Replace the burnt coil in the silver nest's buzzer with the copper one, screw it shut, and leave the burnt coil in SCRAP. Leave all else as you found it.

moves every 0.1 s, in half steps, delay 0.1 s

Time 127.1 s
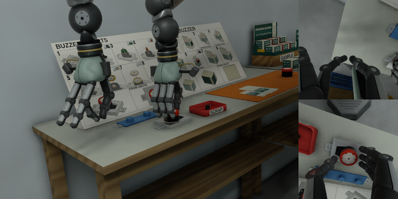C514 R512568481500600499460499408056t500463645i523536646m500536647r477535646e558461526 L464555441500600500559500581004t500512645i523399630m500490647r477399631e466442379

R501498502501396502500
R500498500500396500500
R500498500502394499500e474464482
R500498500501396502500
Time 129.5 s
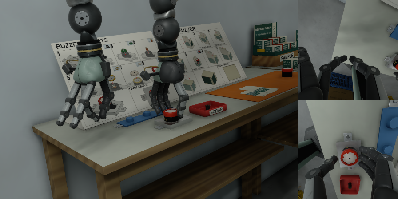C514 R512568480500600499437500578056t500463645i523536646m500536647r477535646e546441519 L464555441500600500559500581004t500512645i523399630m500490647r477399631e466442379

hold
hold
hold
R502498499
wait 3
Rt500503500i500497501m500496500r500497501
Rt500507500i500494501m500493500r500494501
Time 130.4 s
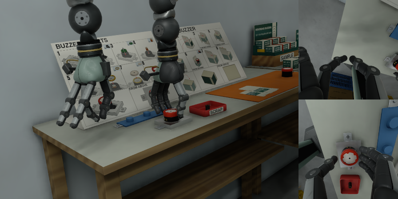C514 R511568480500600500438500578056t500463645i523536646m500536647r477535646e546441518 L464555441500600500559500581004t500512645i523399630m500490647r477399631e466442379

Rt500510500i500490500m500490500r500491500
Rt500505500i500495500m500499500r500495500
Rt500505500i500494500r500495500
Ri500499500m500496499r500499500
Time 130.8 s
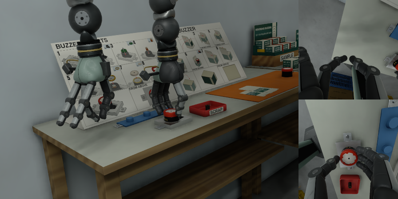C514 R511568480500600500438500578046t500469645i523528647m500533647r477528647e546441518 L464555441500600500559500581004t500512645i523399630m500490647r477399631e466442379

Rt500507498i500497499m500492498r500497499
Rt500511497i500496499m500489498r500495499
R503500500500512500500t500512497i500495499m500489498r500495499
R500500500500538500500t500512497i500495499m500487498r500494499
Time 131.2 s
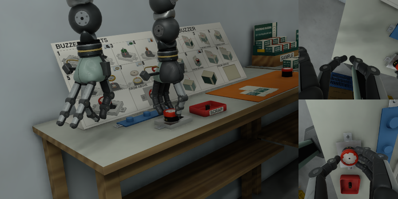C514 R511568480500600500438500579044t500472645i523524646m500533647r477525646e546441518 L464555441500600500559500581004t500512645i523399630m500490647r477399631e466442379

R500498500500566500500t500512497i500496499m500486498
R500500500500592500500t500508498i500499500m500488498r500496499
R499500498500604503500
R499500498500608503500t500509498m500487498
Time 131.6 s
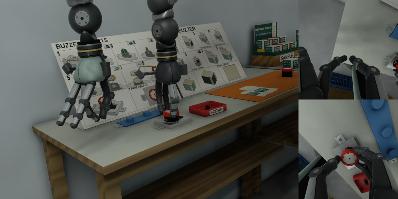C514 R511568480500600500488500599043t500472645i523522646m500533647r477525646e548445520 L464555441500600500559500581004t500512645i523399630m500490647r477399631e466442379

R500500500500610500500t500511497i500498499r500495499
R500498500499608498500t500512497i500497499m500486497r500494499
R499498498498608501500
R500500500498608501500
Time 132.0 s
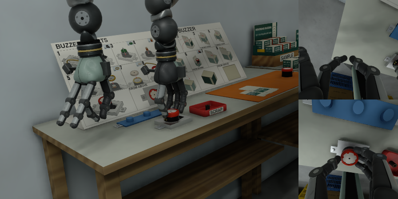C514 R510568480500600501564499577043t500472645i523522646m500533647r477525646e552453523 L464555441500600500559500581004t500512645i523399630m500490647r477399631e466442379

R500500500498612501500m500485497
R500498500500608500500
R500498500500610500500
R500500500498610501500
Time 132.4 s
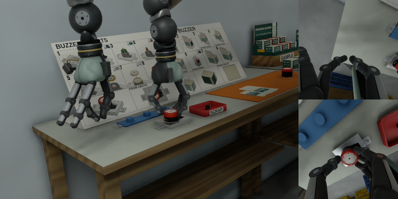C514 R510568481501600501600499505043t500472645i523522646m500533647r477524646e557461525 L464555441500600500559500581004t500512645i523399630m500490647r477399631e466442379

R500500500498608501500
R501500502500610500500
R501500502500610500500e510520497
R502500499498608501500e504506499
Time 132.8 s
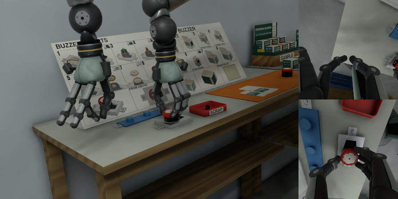C514 R511568481501600500572499430043t500472645i523522645m500533647r477524646e561468525 L464555441500600500559500581004t500512645i523399630m500490647r477399631e466442379

R502498499498610501500e501498502
R503498498500610500500e503502500
R503500498500608500500e502504499
R503500498498608501500t500511497i500499500m500487497r500496498e503506500
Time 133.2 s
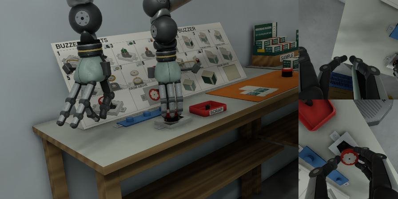C514 R511568482501600500498500400043t500472645i523522645m500532647r477524646e562469525 L464555441500600500559500581004t500512645i523399630m500490647r477399631e466442379

R503500498498600501500e504504502
R503500498498578501500e500500500
R500498497500560500500
R500498497500554500500e500504497
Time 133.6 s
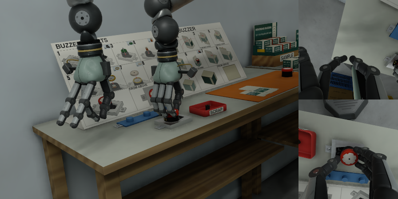C514 R512568481501600499437500423043t500472645i523521645m500532647r477524646e563470526 L464555441500600500559500581004t500512645i523399630m500490647r477399631e466442379

R500498497498552501500e496494501
R500498497500552503500
R500498497500548503500
R502498499500534500500
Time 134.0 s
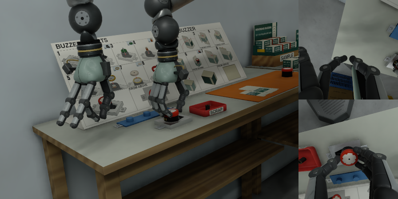C514 R512568481500600500412500452043t500471645i523521645m500532647r477524646e563470526 L464555441500600500559500581004t500512645i523399630m500490647r477399631e466442379

R502498499500522500500e498500497
R500498497498518501500
R503498500500498500500
Rt500513497r500497500
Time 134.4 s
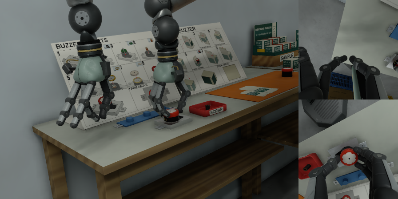C514 R512568481500600499406500466043t500471645i523522646m500532647r477523645e564471526 L464555441500600500559500581004t500512645i523399630m500490647r477399631e466442379

hold
hold
hold
hold
hold
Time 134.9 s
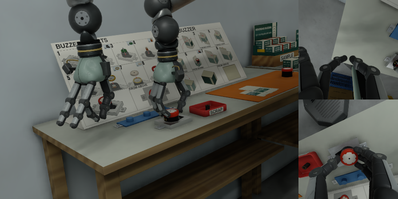C514 R512568481501600500407500462043t500472645i523522646m500532647r477523646e563470525 L464555441500600500559500581004t500512645i523399630m500490647r477399631e466442379

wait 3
Rt500511497i500498499m500489498r500498500 Lt500501500m500499500
Rt500505499i500499500m500495500r500499500 Lt500505500m500495500
Rt500499500i500501500m500501500r500501500 Lt500508500m500492500
hold
Rt500499500i500501500r500501500
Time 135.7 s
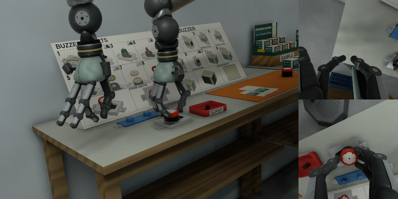C514 R512568481500600500407500462045t500471645i523523646m500533647r477524646e563470525 L464555441500600500559500581014t500516645i523399630m500485647r477399631e466442379

Rt500499500i500501500m500501500r500501500
Rt500498500i500503500m500502500r500503500
Rt500494500i500508500m500506500r500508500
Rt500491500i500511501m500507500r500510501
Rt500494500i500510501m500504500r500509501
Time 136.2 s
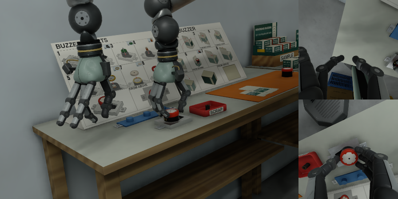C514 R512568481501600500407500463050t500468645i523526646m500535647r477527646e563470525 L464555441500600500559500581020t500520645i523399630m500482647r477399631e466442379

Rm500501500
Ri500503500m500498500r500503500
hold
R503490500m500497500
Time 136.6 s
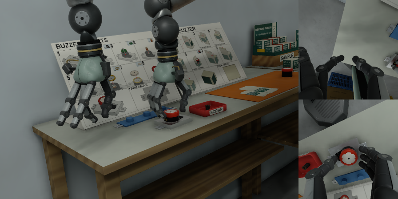C514 R512568481501600500407500463059t500463645i523535647m500539647r477535647e563470525 L464555441500600500559500581020t500520645i523399630m500482647r477399631e466442379

R503480500e494486505
R503470500e487470510
R507462502e485458514
R525454519e500444533
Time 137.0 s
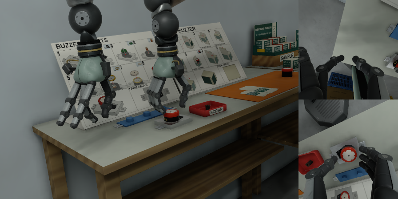C514 R512564481500600500407500463057t500462645i523536647m500537647r477536647e562467527 L464555441500600500559500581020t500520645i523399630m500482647r477399631e466442379

R551452541e522434556
R574466561e552452568
R586484570e572474568
R581492567e578488559
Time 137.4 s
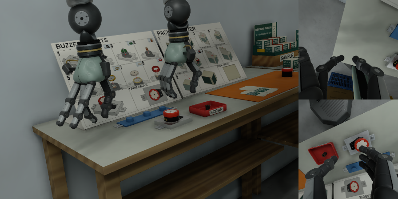C514 R524555491500600500407500463056t500462645i523536647m500536647r477536647e567456538 L464555441500600500559500581020t500520645i523399630m500482647r477399631e466442379

R569494558e570490545
R553496543
R532498526
R516498511
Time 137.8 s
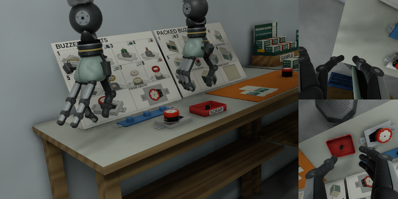C514 R537554502500600499407500463056t500462645i523536647m500536647r477536647e583453549 L464555441500600500559500581020t500520645i523399630m500482647r477399631e466442379

hold
hold
hold
hold
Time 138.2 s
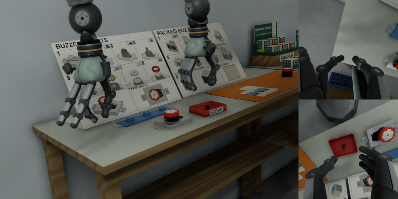C514 R538554503500600499407500463056t500462645i523536647m500536647r477536647e585453550 L464555441500600500559500581020t500520645i523399630m500482647r477399631e466442379

hold
hold
hold
hold
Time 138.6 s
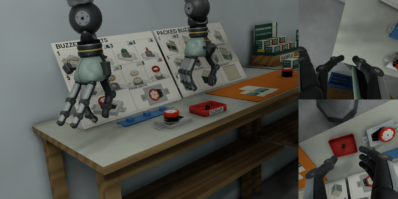C514 R538554503500600500407500463056t500462645i523536647m500536647r477536647e585453550 L464555441500600500559500581020t500520645i523399630m500482647r477399631e466442379

hold
hold
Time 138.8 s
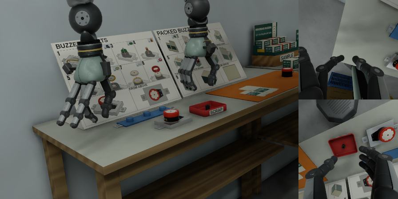C514 R538554503500600500407500463056t500462645i523536647m500536647r477536647e585453550 L464555441500600500559500581020t500520645i523399630m500482647r477399631e466442379

hold
hold
hold
hold
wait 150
done
